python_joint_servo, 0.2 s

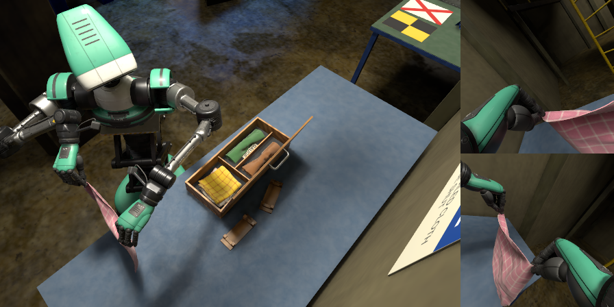R joints 101 34 -61 119 53 -106 86, 487 -46 1177, 29 15 -95, 94 -23 25, 0, tips 16 46 125, 22 54 127, 4 46 125, -13 47 122, -28 49 110. L joints 117 41 -98 74 111 -32 -9, 697 115 1176, 40 -31 -86, -68 53 -50, 0, tips 13 -47 123, 23 -47 125, 4 -46 125, -12 -47 122, -27 -49 109. Torso joints 239. Base. Camera 1021 388 2069, -56 7 -82, 9 100 2
right.servo_j([1.757, 0.586, -1.069, 2.071, 0.921, -1.845, 1.494])
right.gripper.move(0.000)
right.move_thumb(0.016, 0.046, 0.125)
right.move_index(0.022, 0.054, 0.127)
right.move_middle(0.004, 0.046, 0.125)
right.move_ring(-0.013, 0.047, 0.122)
right.move_little(-0.028, 0.049, 0.110)
left.servo_j([2.047, 0.722, -1.708, 1.298, 1.945, -0.565, -0.160])
left.gripper.move(0.000)
left.move_thumb(0.013, -0.047, 0.123)
left.move_index(0.023, -0.047, 0.125)
left.move_middle(0.004, -0.046, 0.125)
left.move_ring(-0.012, -0.047, 0.122)
left.move_little(-0.027, -0.049, 0.109)
torso.move(0.239)
base.move(0.000, 0.000, 0.000)

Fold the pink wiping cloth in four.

right.servo_j([1.760, 0.581, -1.069, 2.072, 0.922, -1.851, 1.498])
right.move_thumb(0.018, 0.068, 0.116)
right.move_index(0.020, 0.038, 0.120)
right.move_middle(0.005, 0.041, 0.122)
left.servo_j([2.050, 0.730, -1.709, 1.308, 1.944, -0.564, -0.158])
left.move_thumb(0.017, -0.061, 0.116)
left.move_index(0.020, -0.037, 0.120)
left.move_middle(0.004, -0.041, 0.123)
left.move_ring(-0.012, -0.048, 0.122)
